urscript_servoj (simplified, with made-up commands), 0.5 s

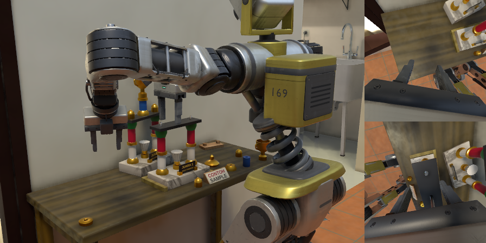R joints 83 5 -80 93 83 -99 -4, 383 55 225, 0 0 -100, 100 2 0, 68. L joints 48 109 -62 137 88 -47 4, 318 341 205, 37 -20 -91, -48 -88 0, 54. Torso joints 368. Base. Camera -617 893 532, 72 -65 -24, -67 -74 -1
right: servoj([1.4517, 0.0875, -1.4019, 1.6220, 1.4573, -1.7295, -0.0730])
right: rq_move(96)
left: servoj([0.8420, 1.9059, -1.0878, 2.3952, 1.5364, -0.8253, 0.0615])
left: rq_move(131)
set_torso([0.368])
set_base([0.000, 0.000, 0.0000])

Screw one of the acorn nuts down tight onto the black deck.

right: servoj([1.4309, 0.1148, -1.4148, 1.9395, 1.4830, -1.7264, 0.1600])
right: rq_move(159)
left: servoj([0.8432, 1.9063, -1.0857, 2.3953, 1.5392, -0.8277, 0.0609])
set_base([0.000, 0.000, 0.0002])
